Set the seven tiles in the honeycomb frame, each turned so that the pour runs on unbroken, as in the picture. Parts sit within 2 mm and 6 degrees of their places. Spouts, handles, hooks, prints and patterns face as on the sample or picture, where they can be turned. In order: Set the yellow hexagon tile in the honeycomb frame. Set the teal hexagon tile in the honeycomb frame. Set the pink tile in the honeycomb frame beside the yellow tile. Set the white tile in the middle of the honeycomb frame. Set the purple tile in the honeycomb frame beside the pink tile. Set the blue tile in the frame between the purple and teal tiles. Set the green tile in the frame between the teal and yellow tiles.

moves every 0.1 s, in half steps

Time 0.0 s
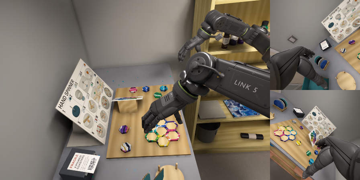C538 R560616452500600500400500496081t513490603i518589604m503590605r489590602l476588586e647604475 L512602342500600500600500504081t513510603i518411604m503410605r489410602l476412586e577554278

R504498497 L504498497
R504494497 L504496497
R502486497e498488499 L504486497e499490502
R501472498e497474501 L502474497e499476502
R501458498e500458500 L501458498e499460502
R504444497e497448501 L502444497e499450502
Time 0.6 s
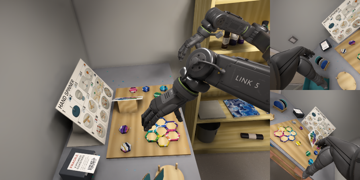C538 R560613452500600500400500496081t513490603i518589604m503590605r489590602l476588586e647601475 L512600341500600500600500504081t513510603i518411604m503410605r489410602l476412586e577551278

R504432497e495442502 L504432497e501444503
R504432497e495442502 L504434497e501444503
R501440498e496446500 L504440497e499446502
R501442498e497444501 L503442499e498446503
R501446498e498446499 L501446498e497446501
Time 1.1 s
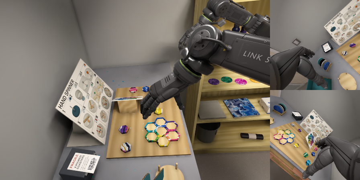C538 R560600452500600500400500496081t513490603i518589604m503590605r489590602l476588586e646590476 L512586341500600500600500504081t513510603i518411604m503410605r489410602l476412586e577540278

R504440497e500440500 L501440498e499444502
R504442497e500444500 L502444497e499444502
R504442497e500442500 L504442497e499444502
R504442497e498444499 L504444497e499444502
R502442497e498444499 L504442497e499444502
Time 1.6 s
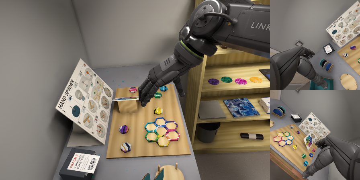C538 R560589452500600500400500496081t513490603i518589604m503590605r489590602l476588586e646579476 L512575342500600500600500504081t513510603i518411604m503410605r489410602l476412586e577528278

R502442497e497442501 L504442497e499444502
R502442497e497442501 L504442497e499444502
R504444497e500444500 L502444497e499446502
R504444497e500446500 L502446497e499448502
R504446497e500448500 L502446497e499450502
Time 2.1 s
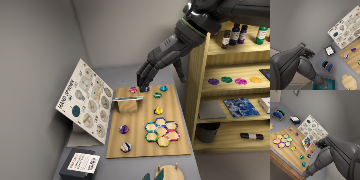C538 R560579452500600500400500496081t513490603i518589604m503590605r489590602l476588586e646567476 L512565342500600500600500504081t513510603i518411604m503410605r489410602l476412586e577517278

R501450498e500450500 L504452497e497450501
R501462498e504452500 L504462497e495454502
R501476498 L504476497
R504488497
hold
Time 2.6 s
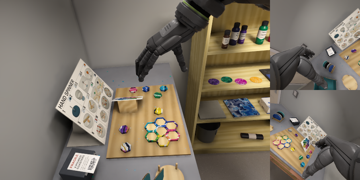C538 R560571452500600500400500496081t513490603i518589604m503590605r489590602l476588586e647559475 L512557341500600500600500504081t513510603i518411604m503410605r489410602l476412586e576509278

hold
hold
B500500503
B501502514
B502506532
L501500494 B503509550
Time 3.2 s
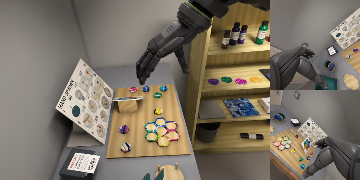C538 R558571450500600499400500494081t513490603i518589604m503590605r489590602l476588586e641559474 L512557338500600499600500506081t513510603i518411604m503410605r489410602l476412586e579509274

B504511562
B504512567
B504512564
B503510554
B502506538
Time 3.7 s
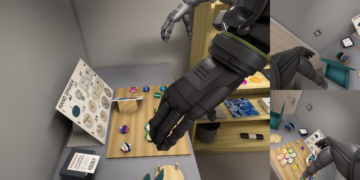C538 R535571417500600500404500471081t513490603i518589604m503590605r489590602l476588586e613559463 L516558298500600500596500529081t513510603i518411604m503410605r489410602l476412586e595509254

B501503520
B501495512
B501483519
B503469535
B505459550
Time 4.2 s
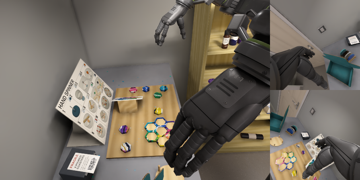C538 R528570411500600500407500463081t513490603i518589604m503590605r489590602l476588586e601559464 L519557291500600500593500537081t513510603i518411604m503410605r489410602l476412586e600509254

B506452558
B506451559
B506454555
B505463545
B503475531
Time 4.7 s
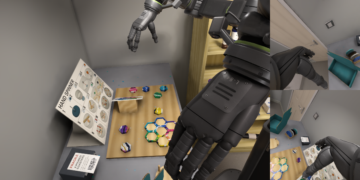C538 R503571409501600500416500446081t513490603i518589604m503590605r489590602l476588586e566559472 L518557289501600500584500554081t513510603i518411604m503410605r489410602l476412586e607509266

B501489514
hold
hold
hold
L499498506
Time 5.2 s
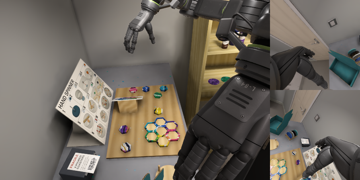C538 R502570405500600500417500444081t513490603i518589604m503590605r489590602l476588586e562559472 L520557286500600500583500556081t513510603i518411604m503410605r489410602l476412586e608509267

hold
hold
hold
hold
hold
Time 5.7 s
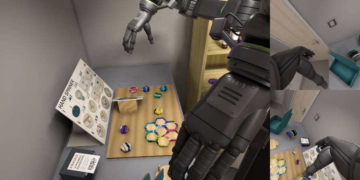C538 R501571407500600500417500444081t513490603i518589604m503590605r489590602l476588586e562559473 L518557287500600500583500556081t513510603i518411604m503410605r489410602l476412586e608509268

hold
hold
hold
hold
Rr500499500
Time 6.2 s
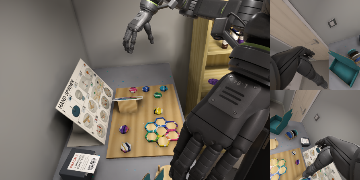C538 R501571407500600500417500444081t513490603i518589604m503590605r489590602l476588586e562559473 L518557287500600500583500556081t513510603i518411604m503410605r489410602l476412586e608509268

Ri501500500m501500500r500483501l501493503
Ri502500500r501456489l503469505
Rm502500500r502447464l506449489
Rr502463455l505454465
Rr501487465l504476460
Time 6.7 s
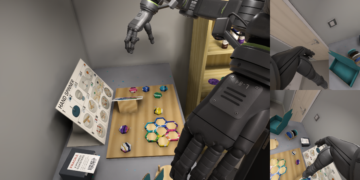C538 R501571406500600500417500444081t513490603i520589604m505590605r491535571l481537577e562559473 L519557287500600500583500556081t513510603i518411604m503410605r489410602l476412586e608509268

Rl501496475
Rr500500496l500501491
R505500498t500502501i500495501m500497500r500500498
R506510501t500508501i500489501m500492500
R507522504500498500500t500511501i500486501m500488500l500500499e507516499
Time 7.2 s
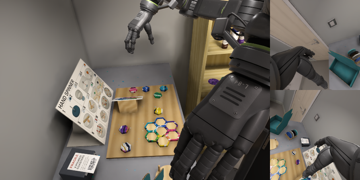C538 R501571406500600500417500444081t513490604i520586605m505588605r491534556l482533551e563560473 L519557287500600500583500556081t513510603i518411604m503410605r489410602l476412586e608509268

R509538509500496500500t500512501m500488500e517530503
R511550513500494500500t500505500i500496500m500495500e527540506
R514562519500492500500t500505500i500498500m500495500e537540507
R518568521500492500500t500504500i500498500m500498500e543540505
R519572524502492501500t500513500i500494500m500493499r500500498l500500498e549546507
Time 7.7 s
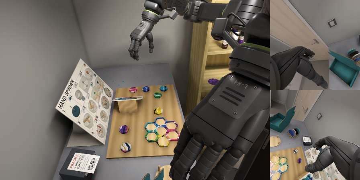C538 R503581409500600500420500441057t513504605i520573606m505575605r491534555l482533550e568567474 L519557287500600500583500556081t513510603i518411604m503410605r489410602l476412586e608509268

R519576524500492500500t500502500i500499500m500499500r500500501l501500500e549548502
R519580524500492500500t500498500i500502500r500500501l500500501
R517582523499492502500l500500501
R519586524e551546494
R519586524502494501500e550546493
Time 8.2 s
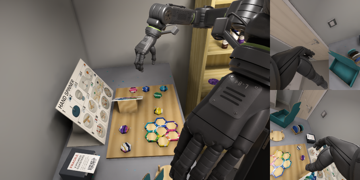C538 R505598414500600500423500436056t513505605i520574606m505573605r491534556l482533550e579575474 L519557287500600500583500556081t513510603i518411604m503410605r489410602l476412586e608509268

R519586524500494500500e548552488
R519588524500492500500e546560480
R519590524500492500500
R517590523500492500500
R518588526502492501500e540548477
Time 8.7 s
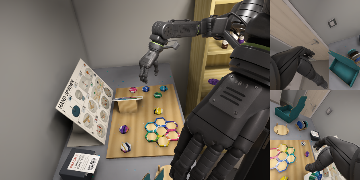C538 R508616419500600500426500433056t513505605i520574606m505573605r491534556l482533550e589586471 L519557287500600500583500556081t513510603i518411604m503410605r489410602l476412586e608509268

R518588526502492501500e538550473
R519588524500492500500
R517590523500492500500
R517590523500492500500
R518590526
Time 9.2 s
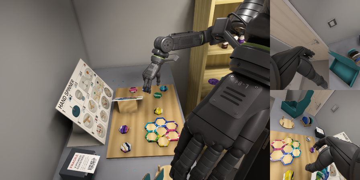C538 R511634425500600500430500429056t513505605i520574606m505573605r491534556l482533550e596594467 L519557287500600500583500556081t513510603i518411604m503410605r489410602l476412586e608509268

R518588526500494500500
R518586526502492501500
R519586524502492501500
R519584524502492501500
R519584524500492500500
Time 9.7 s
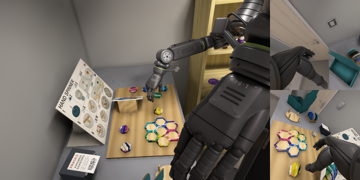C538 R514652430500600500434500425056t513505605i520574606m505573605r491534556l482533550e599597464 L519557287500600500583500556081t513510603i518411604m503410605r489410602l476412586e608509268

R518582526500492500500
R515578522500494500500
R513574518500494500500
R511568513
R510564508502496501500
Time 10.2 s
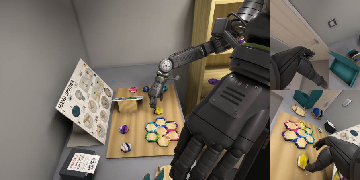C538 R516668434500600500437500422056t513505605i520574606m505573605r491534556l482533550e599602461 L519557287500600500583500556081t513510603i518411604m503410605r489410602l476412586e608509268

R507554504
R503544502
R502528501
R503512499500500500500
hold
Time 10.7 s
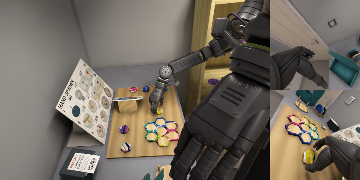C538 R517677435500600500438500421056t513505605i520574606m505573605r491534556l482533550e598605458 L519557287500600500583500556081t513510603i518411604m503410605r489410602l476412586e608509268

R503498499
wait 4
R503496499
hold
hold
hold
R503510499
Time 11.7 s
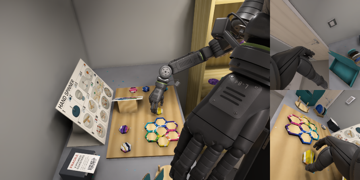C538 R517676435500600500438500421056t513505605i520574606m505573605r491534556l482533550e598605458 L519557287500600500583500556081t513510603i518411604m503410605r489410602l476412586e608509268

R500522500
R500528500
R501524498
R503514499
hold
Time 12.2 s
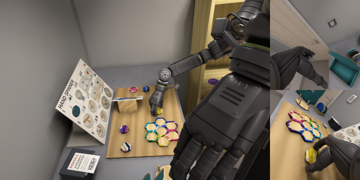C538 R517681435500600500438500421056t513505605i520574606m505573605r491534556l482533550e596607456 L519557287500600500583500556081t513510603i518411604m503410605r489410602l476412586e608509268

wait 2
Rt500502500i500498500m500497500
Rt500504500i500493500m500495500
Ri500496500m500495500
Rt500504500i500496500m500495500
Rt500504500i500496500m500496500
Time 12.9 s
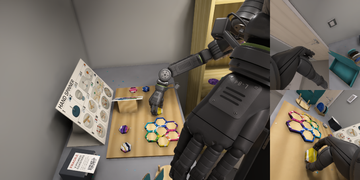C538 R517681435500600500438500422048t513508605i520569606m505569605r491534556l482533550e596607456 L519557287500600500583500556081t513510603i518411604m503410605r489410602l476412586e608509268

Rt500504500
Rt500504500
Rm500498499r500500499
Rt500510499i500495499m500495499r500500498l501500498
Rt501515498i500493499m500492498r500500497
R503496499
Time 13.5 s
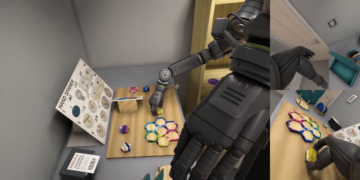C538 R517681435500600500438500422042t513511605i520566605m505566605r492534554l482533549e596607456 L519557287500600500583500556081t513510603i518411604m503410605r489410602l476412586e608509268

R503490499t501516497i499492499m500491498r500500498l501500498
R503480499r500500498
R503470499t501514498m499492499r500500498l500500498
R503466499t501513498i500493499r500500498l500500498
R503466490500504500500t501512499i500494499m500493499r500500498
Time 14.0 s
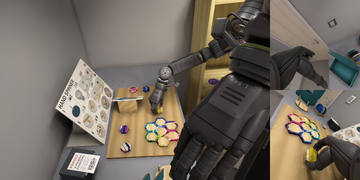C538 R517677435500600500438500421041t513511604i520565605m505565605r492533551l482533546e597605458 L519557287500600500583500556081t513510603i518411604m503410605r489410602l476412586e608509268

R502468476500508500500t501511499m500494499r500500498l500500498
R502472451500514500500t500510499i499495500r500501498
R501478428499518502500t500510499m500495499l500501498
R502484402499522502500
R502488385499524502500t500509499r500501499
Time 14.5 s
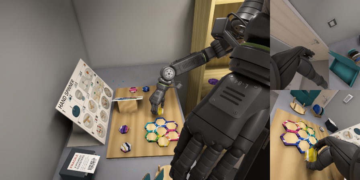C538 R517673427500600500432500426042t513511605i519565606m505565606r492534549l482533544e600606457 L519557287500600500583500556081t513510603i518411604m503410605r489410602l476412586e608509268

R503490376499526502500i500496499m500496499l500501500
R503494371499526502500t500508499r500501499e516566413
R501496370499526502500e516570397
R502500373498526499500t501510499m500495499e513566390
R502502385500524500500t501512499i500495500e502550410
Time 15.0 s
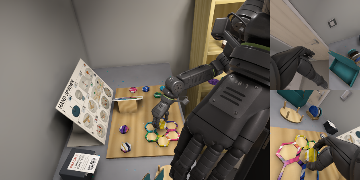C538 R517672402500600500420500439042t513510604i520565605m506565605r492535548l482535543e604618440 L519557287500600500583500556081t513510603i518411604m503410605r489410602l476412586e607509268

R502506402500522500500t501513498m500494498e494534437
R500508429499518502500r500501499l500500499e490520465
R501510453499512502500t500512499i499494499e488512480
R503514474t500510499i499494499m499494499e492506489
R504518489i499495499e495502493
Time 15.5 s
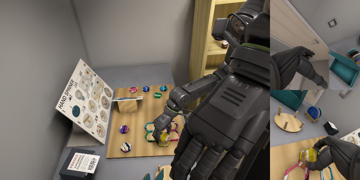C538 R517674385500600500413500451042t513511604i520565606m506565605r492536547l481535543e603623432 L519557287500600500583500556081t513510603i518411604m503410605r489410602l476412586e608509268

Rt501510499m500495499e496502495
R502508501m500495499
R502502501
Rt500512499
hold
hold
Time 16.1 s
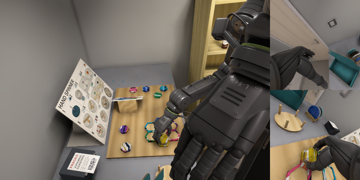C538 R517676385499600500413499451042t513511604i519565605m505565605r492536547l481535543e603623431 L519557287500600500583500556081t513510603i518411604m503410605r489410602l476412586e608509268

R501502503
R498506503
R498510503
R499514502
R502514501
